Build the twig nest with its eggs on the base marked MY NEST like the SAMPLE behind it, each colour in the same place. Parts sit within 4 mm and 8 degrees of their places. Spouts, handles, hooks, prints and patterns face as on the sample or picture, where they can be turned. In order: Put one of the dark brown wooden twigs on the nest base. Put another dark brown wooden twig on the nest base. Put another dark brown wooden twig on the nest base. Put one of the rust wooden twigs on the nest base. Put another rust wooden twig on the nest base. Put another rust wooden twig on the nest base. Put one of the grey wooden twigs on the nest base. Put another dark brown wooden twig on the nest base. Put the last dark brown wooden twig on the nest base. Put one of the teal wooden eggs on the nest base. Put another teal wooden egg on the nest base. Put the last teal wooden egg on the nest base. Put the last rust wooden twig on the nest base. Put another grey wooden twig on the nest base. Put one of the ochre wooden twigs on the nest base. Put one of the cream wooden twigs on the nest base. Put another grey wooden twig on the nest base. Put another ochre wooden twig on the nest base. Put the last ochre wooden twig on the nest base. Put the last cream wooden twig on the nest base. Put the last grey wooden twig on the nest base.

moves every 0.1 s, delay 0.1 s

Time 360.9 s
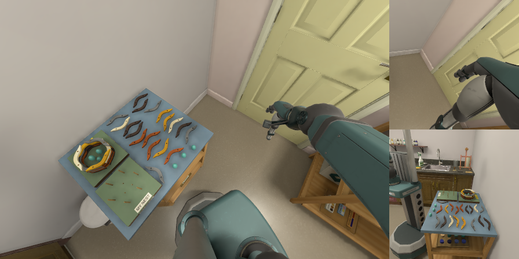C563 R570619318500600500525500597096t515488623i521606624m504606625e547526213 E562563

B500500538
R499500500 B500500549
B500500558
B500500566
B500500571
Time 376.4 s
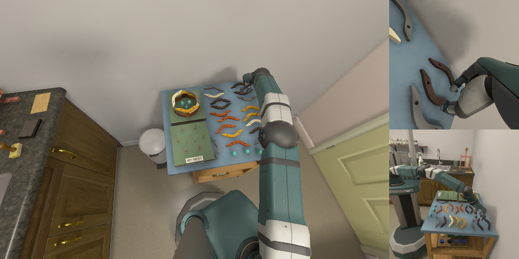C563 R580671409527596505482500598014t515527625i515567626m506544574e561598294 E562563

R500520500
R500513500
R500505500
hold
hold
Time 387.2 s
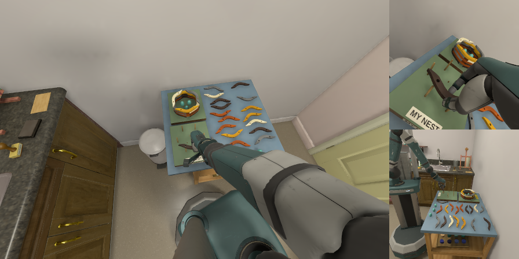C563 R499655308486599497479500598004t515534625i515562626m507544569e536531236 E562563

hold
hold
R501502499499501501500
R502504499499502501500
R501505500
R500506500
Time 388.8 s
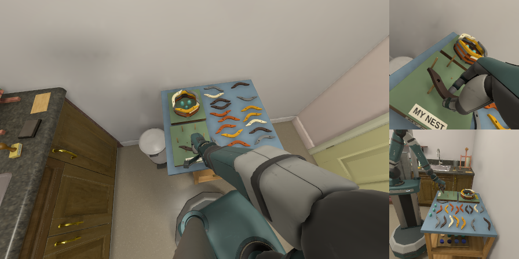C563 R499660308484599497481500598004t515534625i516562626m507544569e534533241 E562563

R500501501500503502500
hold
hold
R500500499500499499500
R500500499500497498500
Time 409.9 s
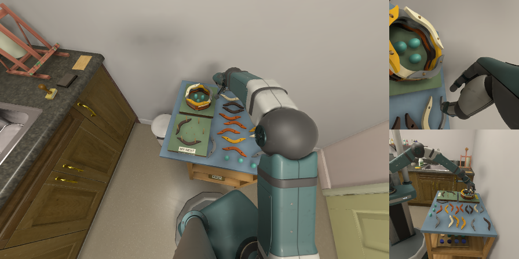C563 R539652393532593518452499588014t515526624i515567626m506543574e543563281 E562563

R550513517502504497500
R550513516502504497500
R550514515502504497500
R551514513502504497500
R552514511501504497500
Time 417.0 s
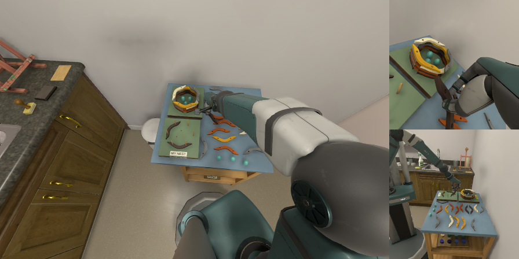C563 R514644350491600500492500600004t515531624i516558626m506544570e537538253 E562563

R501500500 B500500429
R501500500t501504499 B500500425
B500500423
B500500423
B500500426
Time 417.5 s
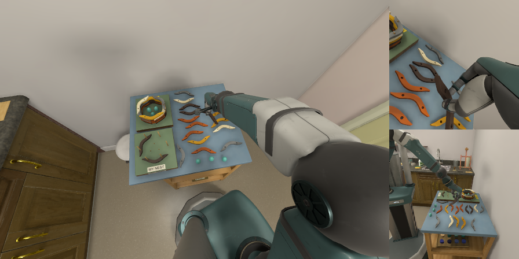C563 R514644350491600500492500600004t515532624i516558626m506544570e537538253 E562563

B500500431
B500500437
B500500446
B500500456
R500499500 B500500467
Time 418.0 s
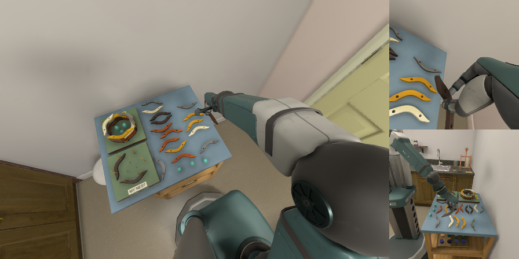C563 R514644350491600500492500600004t515532624i516558626m506544570e537538253 E562563

R499499500 B500500479
hold
R499500500 B496500499
B488500501
B480500500
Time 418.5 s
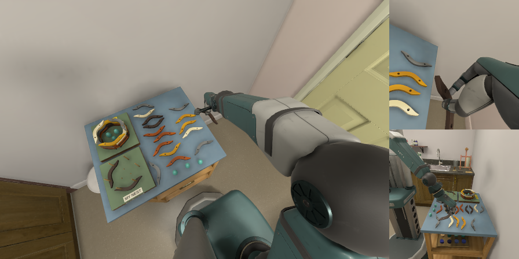C563 R514644350491600500492500600004t515532624i516558626m506544570e538538253 E562563

B472500499
B464500498
B456500498
B450500498
R500500499 B445500497
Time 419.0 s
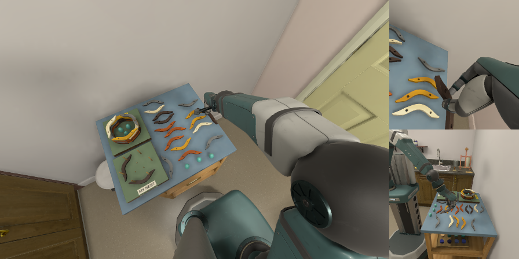C563 R514644350491600500492500600004t515532624i516558626m506544570e540538254 E562563

B440500497
B435500496
B432500496
B431500496
B429500497
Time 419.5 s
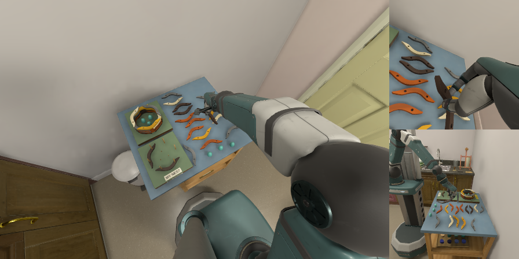C563 R514644350491600500492500600004t515532624i516558626m506544570e542538255 E562563

B429500496
B430500496
B431500496
B434500497
B438500497
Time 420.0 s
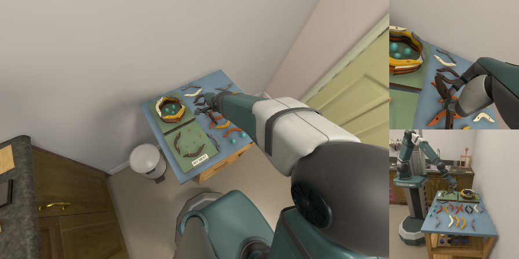C563 R514644350491600500492500600004t515532624i516558626m506544570e541538255 E562563

B442500497
B448500497
B454500498
B461500498
B468500498
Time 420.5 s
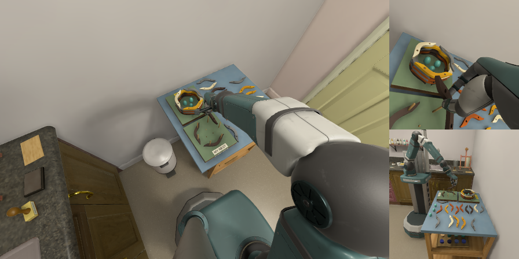C563 R514644350491600500492500600004t515532624i516558626m506544570e540538254 E562563

B477500499
B485500500
hold
hold
hold
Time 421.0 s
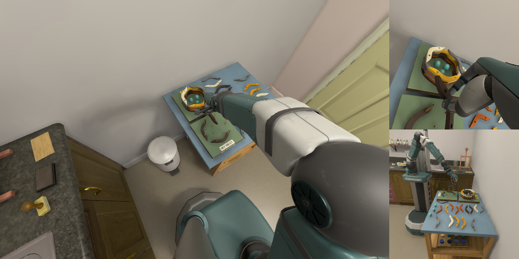C563 R514644350491600500492500600004t515532624i516558626m506544570e539538253 E562563

hold
hold
R505500500500501500500 B500500500
R511500501500502500500
R520501502500504500500
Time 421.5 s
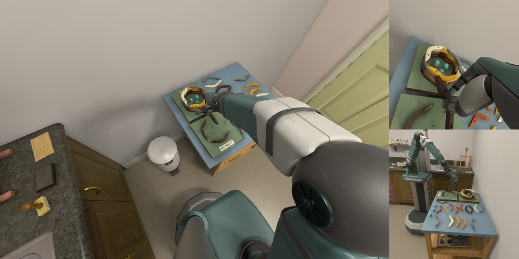C563 R515644350491600500493500600004t515532624i516558626m506544570e538538253 E562563

R529502503500506500500
R538504502500507500500
R543507502500508500500
R539510501500508500500
R532513500500506500500
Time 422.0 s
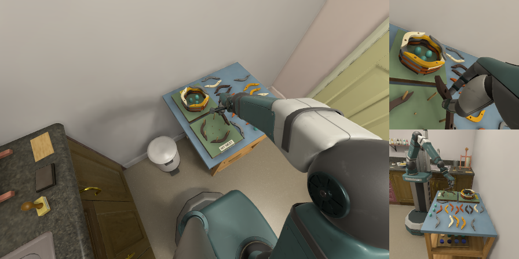C563 R533646351491600501506500600004t515532624i516558626m506544570e543538254 E562563

R520513499500504500500
R510510499
R505505500
hold
Rt501503499
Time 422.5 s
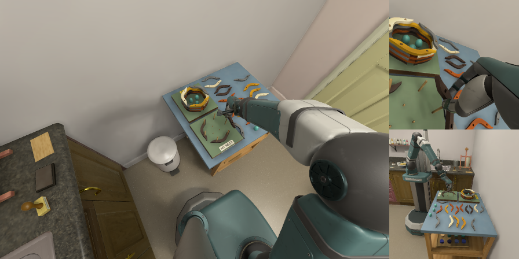C563 R540651351491600501511500599004t515532624i516558626m506544570e546539257 E562563

hold
R500501500
R500505499
R500509499499499500500
R500510500
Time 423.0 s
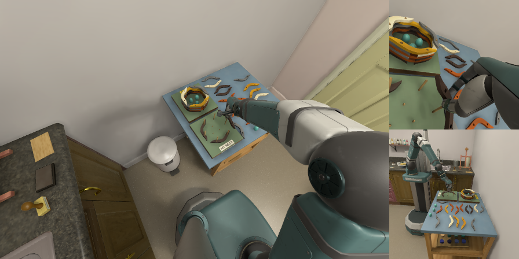C563 R540653351491600501511500599004t516531624i516558626m506544570e546540257 E562563

R500509500500500500500
R498508500
R496507500500499500500
R495507500
R495507500500499500500
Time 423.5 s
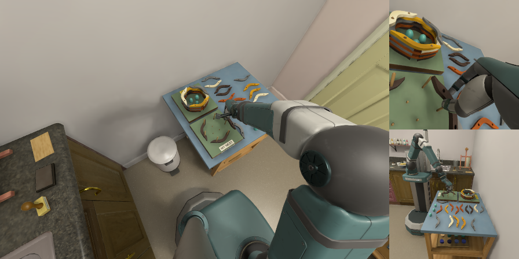C563 R539657351491600500509501600004t516532624i516558626m506544570e546542260 E562563

R496507500
R498506500
hold
R500501500
hold
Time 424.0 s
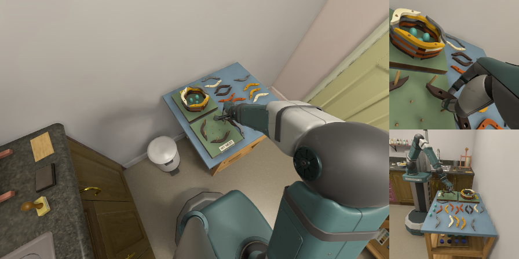C563 R538660351491600500509501600004t516532624i516558626m506544570e545543262 E562563

R500499500
R500494500
R499488501
R493486509500499500500
R487488516500499501500
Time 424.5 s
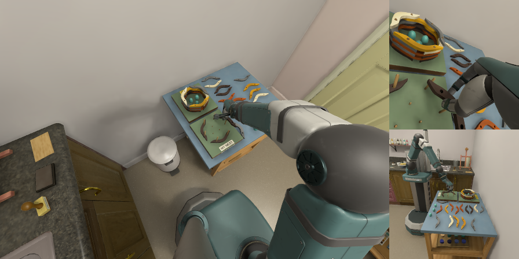C563 R537657352491600500509500600004t516531624i516558626m506544570e545542261 E562563

R486495516500499501500
R489501512
R494502507
hold
R500500500501500500500
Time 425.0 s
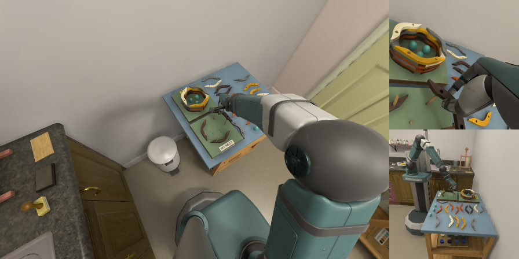C563 R532655358490599500507501600004t516531624i516558626m506544570e543544263 E562563

R500499499
hold
hold
hold
R500502500499498499500
R501505501499497498500
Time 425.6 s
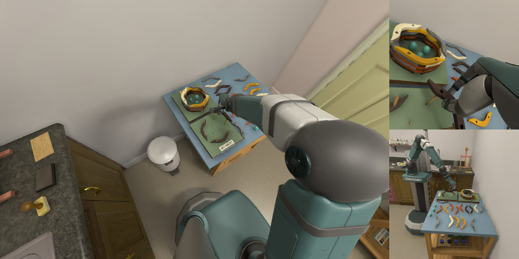C563 R532655358490599501507500600004t516531624i516558626m506544570e543544263 E562563

R501506501500498498500
R500506500
R500506500
R500507500
R500507500
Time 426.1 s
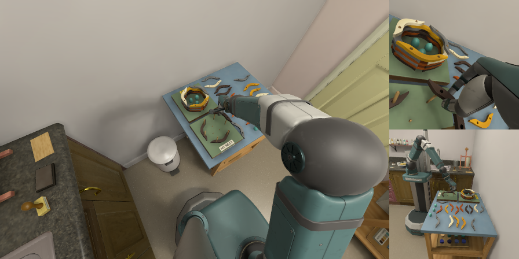C563 R532658358492600500504500600004t516531624i516558626m506544570e543546265 E562563

R500506500
hold
hold
hold
R500504499t499503500
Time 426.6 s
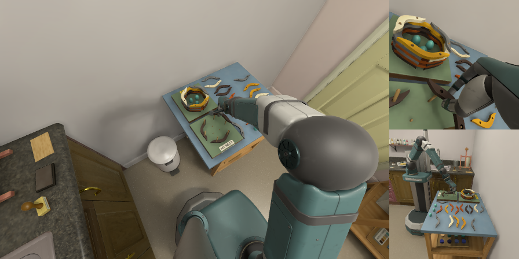C563 R532661358492600500504500600004t516531624i516558626m506544570e543547267 E562563

R500509499
R500515500
R500519500
R500521500
R500520499
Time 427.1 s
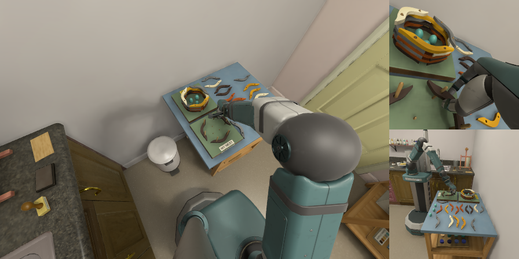C563 R532668358492600500504501600004t515531625i516558626m506544570e543550270 E562563

R500515500
R500510500
R500505500
hold
hold
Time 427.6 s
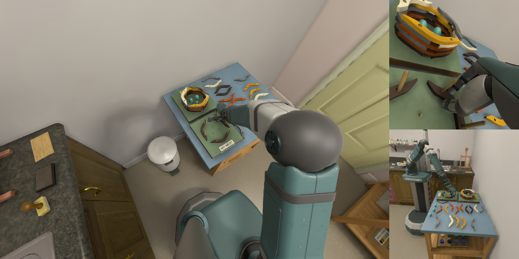C563 R532674358492600500504500600004t515531625i516558626m506544570e543554273 E562563

Rt500503499i500498499
Rt500501500i500499500
Rt500499500i500501500
Rt500496500i500503500
Rt500495500i499505500
Rt500493500i499509500m500500502
Rt500497500i499507500
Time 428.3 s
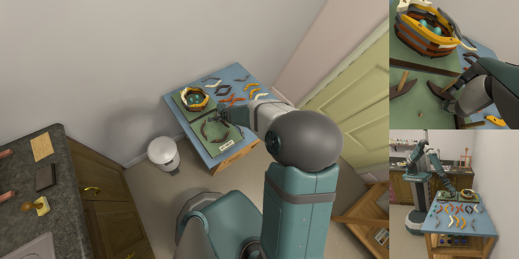C563 R532674358492600500504500600009t515528625i516560625m506544570e543554273 E562563

Rt500499500m500500502
Rt500501500m500500502
Rt500501500m500500502
R500499499m500500502
R500494499
R500487500
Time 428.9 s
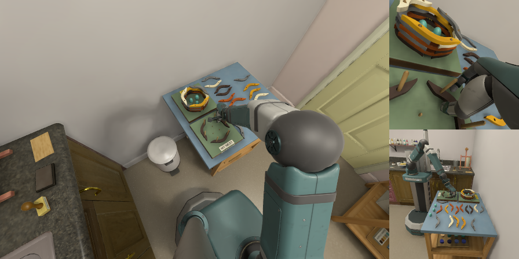C563 R532674358492600500504500600015t515526625i515568626m507543573e543554273 E562563

R501475501
R501464502
R502456506500499499500
R505454513500498497500
R510463525500496496500
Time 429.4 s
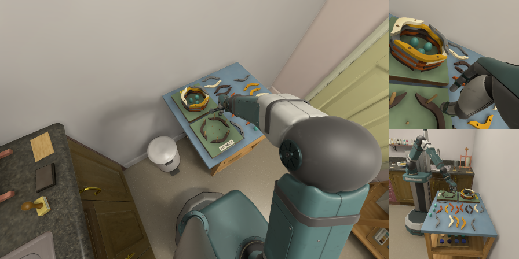C563 R533656361493600500503500600015t515526625i515568626m507543574e543547266 E562563

R515477536500495494500
R518498542500494493500
R519514543501494493500
R520525540501494493500
R520531537501495494500
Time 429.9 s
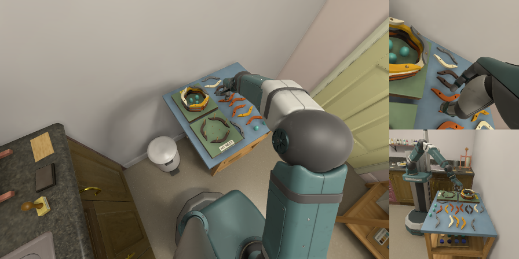C563 R542652380505600500493500600015t515526625i515568626m507543574e546553273 E562563

R518533532501495495500
R516531526501496495500
R511524517501497497500
R506516510
R503507504501499499500
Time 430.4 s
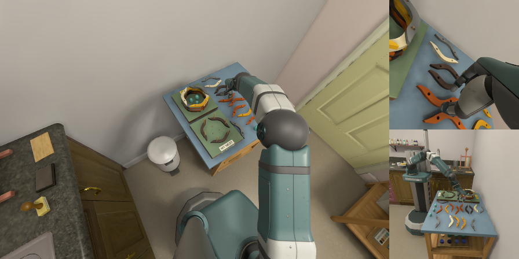C563 R550667394513599500486501599015t515526625i515568626m507543574e549573287 E562563

hold
hold
hold
R500505500
R500511500501501500500
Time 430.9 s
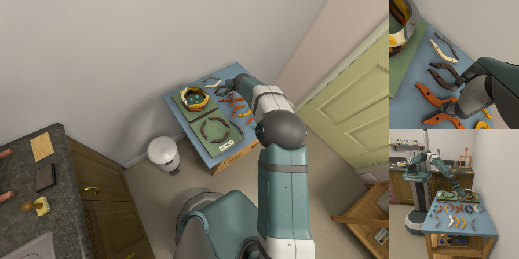C563 R550668395514599501485501599015t515526625i515568626m507543574e549575288 E562563

R500518500
R500522500
R500520500
R500516500
R500511500
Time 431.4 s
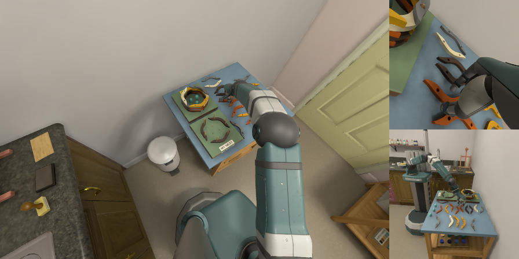C563 R550678395513599502486500599015t515526625i515568626m507543574e549580290 E562563

R500507500
R500503500
hold
Rt500501500
hold
Rt500506500i500494500
hold
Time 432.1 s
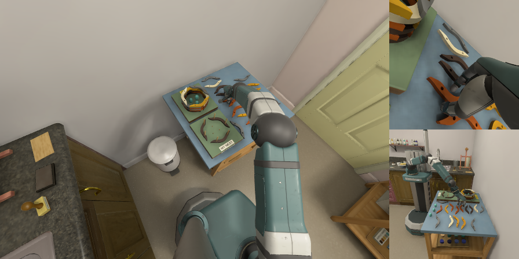C563 R550680395513599502486500599014t515526625i515568626m507543574e549582291 E562563

Rt500506500
Rt500506500i501494500
R500501500500500500500t501503499i501496499
Rt501504499i501495499m500500498
Rt501504499i501495499m500500497
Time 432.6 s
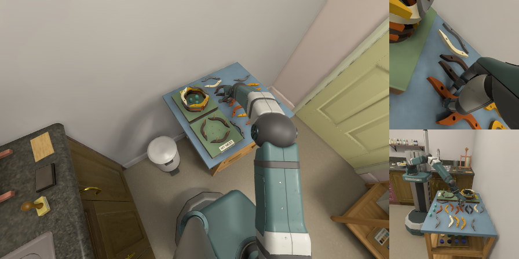C563 R550680395513599502486500599004t515533625i516561626m507543574e549582291 E562563

Rt500504499
R500500499m500500497
R500495499
R500487499
R498473498
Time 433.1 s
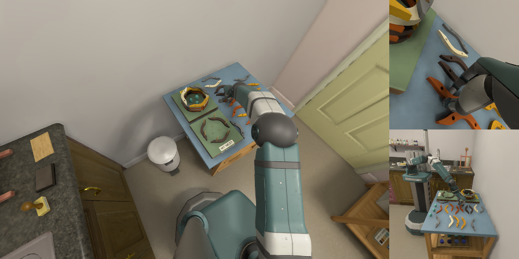C563 R550679395513599502486500599003t515534624i516560626m507544570e549581290 E562563

R493462494500499500500
R484458487500497500500
R476460480500496500500
R469466473500495500500
R465473468500493499500
